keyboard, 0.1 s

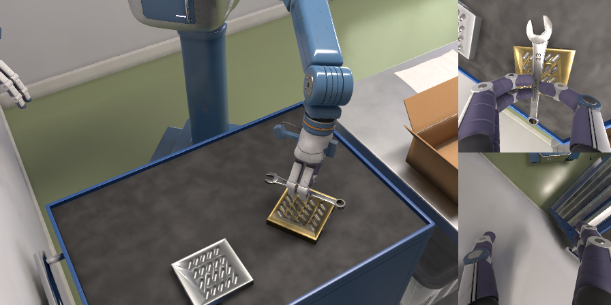R -538 681 860, 0 100 -1, 96 0 -27, 126, tips 0 -75 146, 12 74 147, -12 74 147. L 131 770 640, -13 97 -22, 48 26 84, 7, tips 0 15 129, 12 -10 131, -12 -10 131. Camera 839, -2 71 70, 100 2 0

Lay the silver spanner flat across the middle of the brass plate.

L> x7
